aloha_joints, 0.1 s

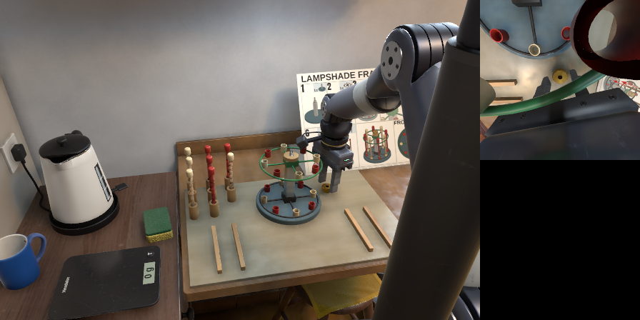R joints -16 49 72 0 59 -107, 571 148 36, 1 1 -100, 84 54 1, 41. Torso joints 472. Base. Camera -265 261 623, 84 13 -53, 14 -99 -2
[-0.279, 0.858, 1.249, 0.004, 1.025, -1.864, 0.37, 0.472, 0.000, 0.000, 0.000]

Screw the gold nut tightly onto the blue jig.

[-0.279, 0.876, 1.253, 0.004, 1.002, -1.863, 0.37, 0.472, 0.000, 0.000, 0.000]
